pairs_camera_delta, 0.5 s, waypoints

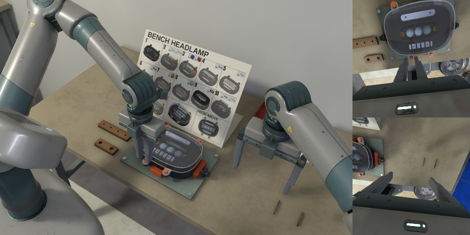R 221 152 813, -2 72 70, 84 39 -38, 128. L -98 117 957, -2 72 69, 84 39 -38, 23. Camera 840, 2 -72 -70

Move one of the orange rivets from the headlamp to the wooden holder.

R: position x=+0 y=+0 z=+0 | L: position x=+0 y=+14 z=+12 rotation rx=+0.0 ry=-0.4 rz=-0.3
